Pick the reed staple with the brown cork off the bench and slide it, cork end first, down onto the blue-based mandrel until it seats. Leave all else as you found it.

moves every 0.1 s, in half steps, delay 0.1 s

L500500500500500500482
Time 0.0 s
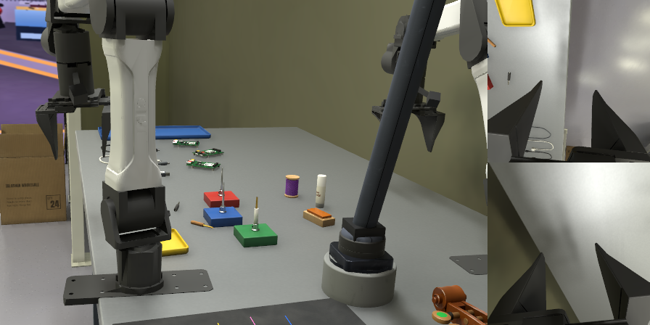C514 R593562544498600499402498479075 L433557479502600501403502477075

L502504506502492506500
L503508515505480516480
L514518525509466525500
L531526532515456533482
L549530538522450538500
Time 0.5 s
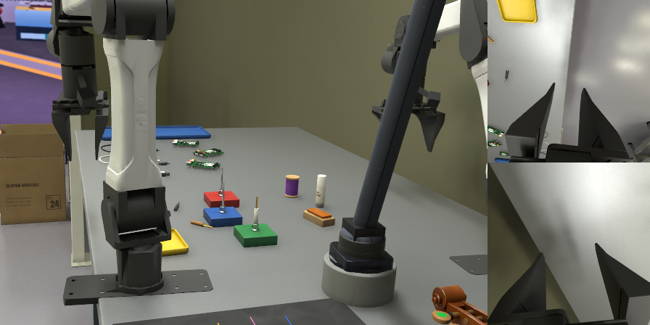C514 R593562544498600499402498479075 L436560481496600501405497470022

L564534539529446541500
L577540545535442539500
L588546547541440537500
L598550551548440533500
L607552554555440529500
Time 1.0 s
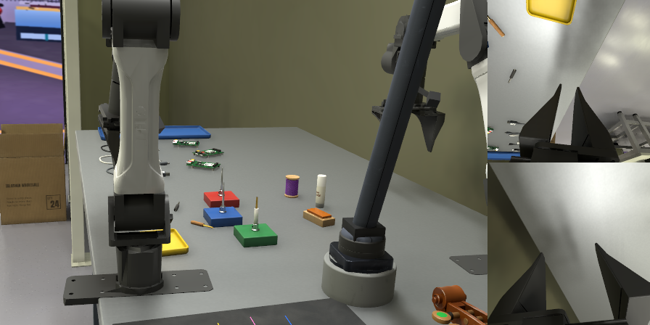C514 R593562544498600499402498479075 L453568486477597512415486450022

L609550553561444524500
L607548554569446517500
L597542549571450511500
L582534544573456502500
L560524537565462498500
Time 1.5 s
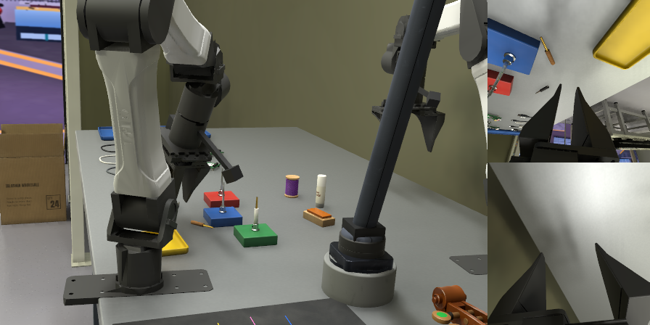C514 R593562544498600499402498479075 L476579489464588532426494433022

L538514528556470494500
L518508517542480494500
L503506505528488496500
L496504501
hold
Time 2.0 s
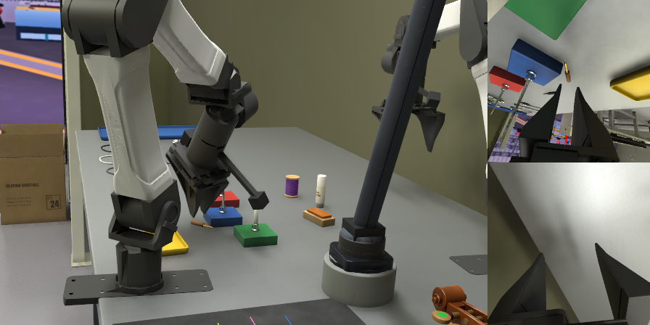C514 R593562544498600499402498479075 L480583489463581545432509427022

hold
hold
L500498507
L500508512507496500500
L501518516506494501500
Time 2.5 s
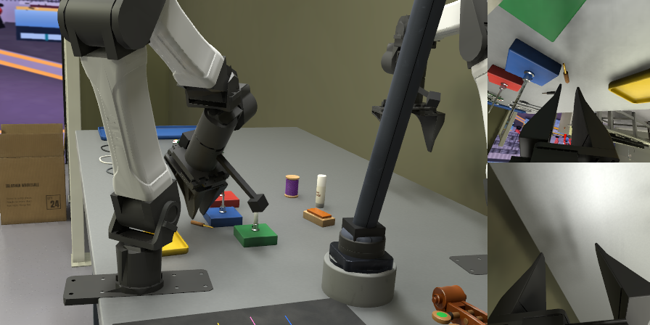C514 R593562544498600499402498479075 L480583490463581546433510427022

L496526519506490501500
L490530521504488502500
L488530515504488502500
L487526509504490502500
L487524502502492503500
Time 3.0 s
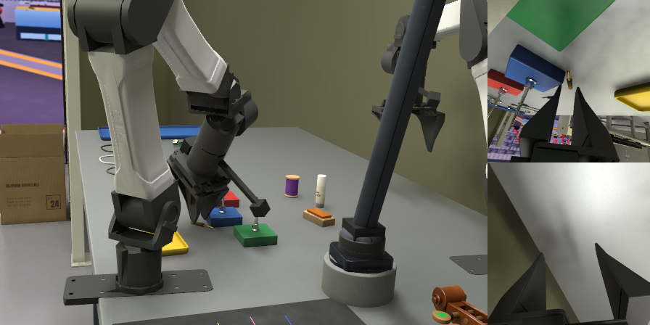C514 R593562544498600499402498479075 L480587492461581545435510425022

L486522497
L486516497501494504500
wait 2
L492512498499498503478
L498510497497500502500
hold
L502510499497500499500
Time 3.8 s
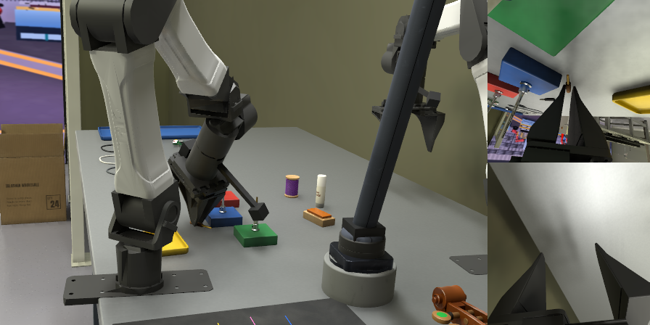C514 R593562544498600499402498479075 L480587491461580544435509425006

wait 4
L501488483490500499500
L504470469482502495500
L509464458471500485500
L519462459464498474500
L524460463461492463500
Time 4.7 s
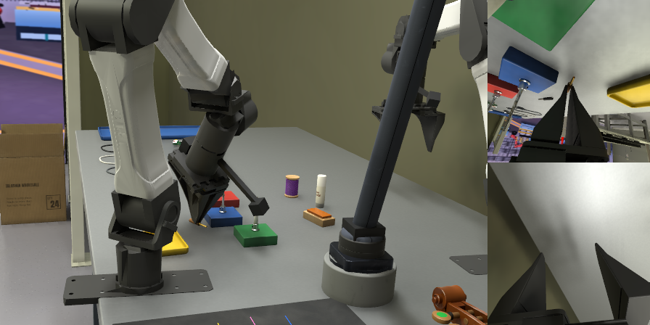C514 R593562544498600499402498479075 L480583488464586536436505423006

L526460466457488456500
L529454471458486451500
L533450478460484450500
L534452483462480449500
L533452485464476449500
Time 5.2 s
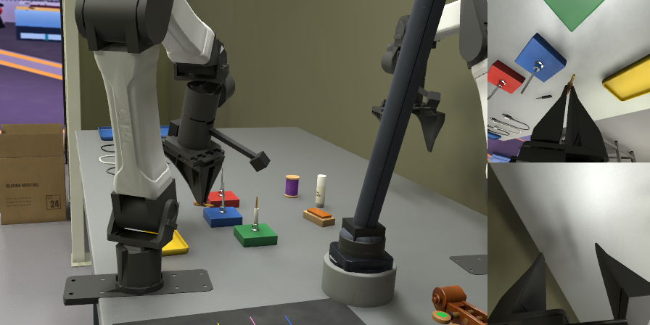C514 R593562544498600499402498479075 L483576488482597519447507416006

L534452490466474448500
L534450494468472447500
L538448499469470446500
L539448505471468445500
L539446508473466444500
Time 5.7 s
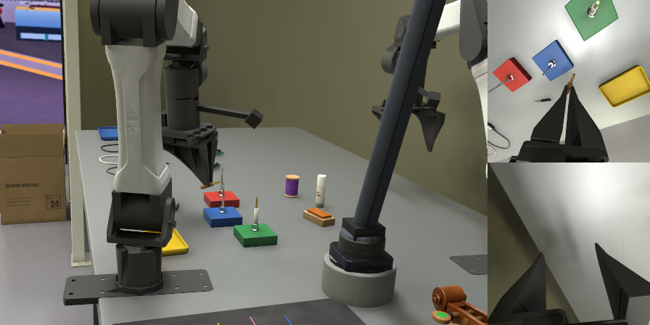C514 R593562544498600499402498479075 L486568490507600503463505407006

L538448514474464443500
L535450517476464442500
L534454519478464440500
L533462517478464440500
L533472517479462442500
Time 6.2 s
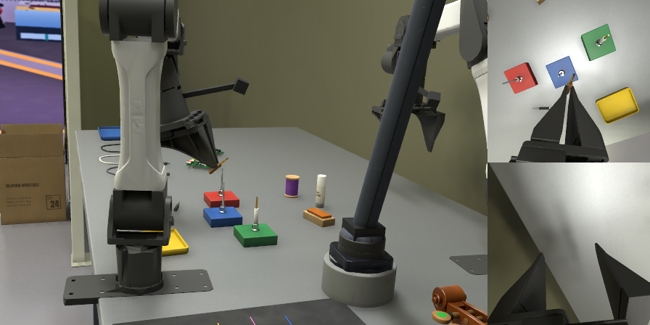C514 R593562544498600499402498479075 L489562492535594496483502401006

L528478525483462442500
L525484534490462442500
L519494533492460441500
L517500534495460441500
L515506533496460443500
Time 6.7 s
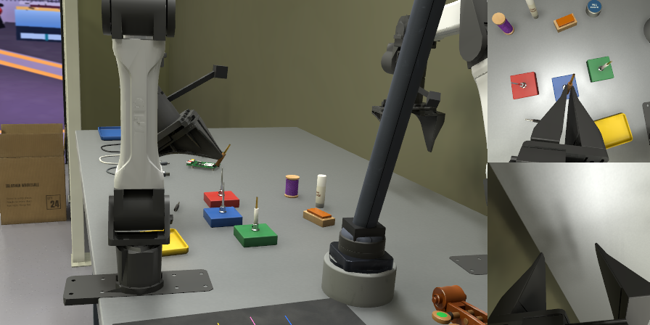C514 R593562544498600499402498479075 L491560496563577502506497400006

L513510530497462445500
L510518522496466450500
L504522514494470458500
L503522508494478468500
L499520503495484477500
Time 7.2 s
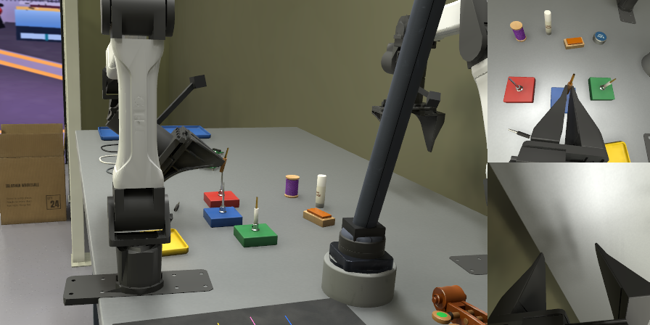C514 R593562544498600499402498479075 L492565497578562510521489403006

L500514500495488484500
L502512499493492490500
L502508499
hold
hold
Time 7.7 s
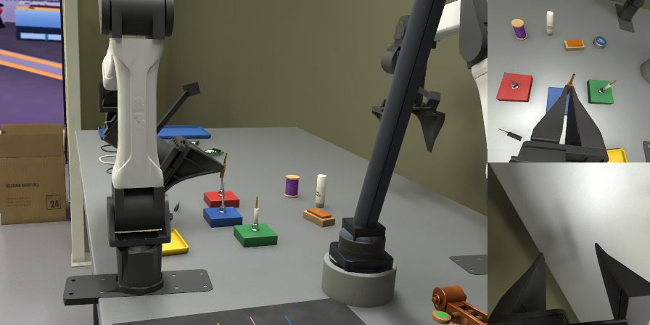C514 R593562544498600499402498479075 L492566496580560511523487404006

L503502505507498486500
L504502507515502478500
L503508505513502477500
L504512502508502480500
L503510501
hold
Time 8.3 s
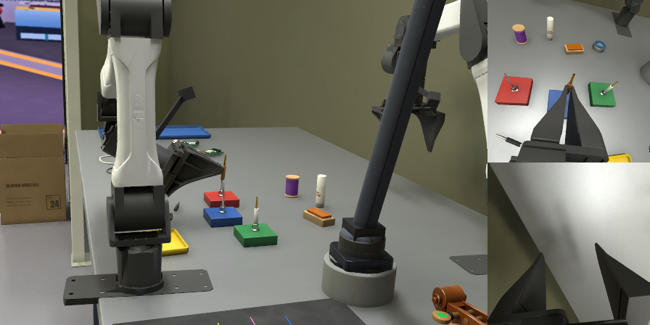C514 R593562544498600499402498479075 L493567497584552512521487403006

L500502500504500495500
L500500500
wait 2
L499510498496500498500
L501518497491500497500
L501526497485500495500
L501530497485500495500
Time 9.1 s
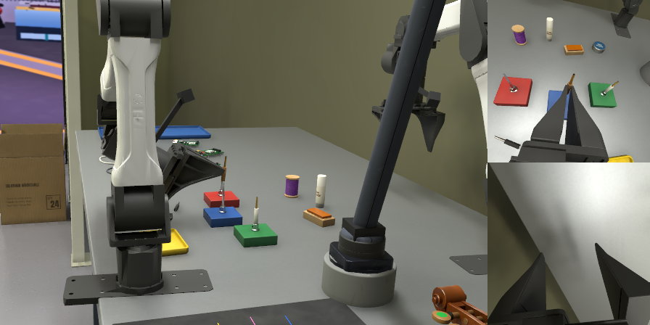C514 R593562544498600499402498479075 L493569497585551510521484404006

hold
L499516498492500498500
hold
hold
L504520495506506501500
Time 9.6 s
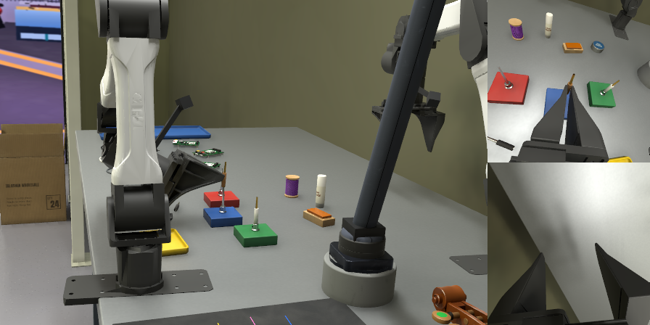C514 R593562544498600499402498479075 L493570497586550509521481404006

L506530491512510504500
L504542492511510505500
L502548492505508508500
L501544494503506512500
L499538496505504518500
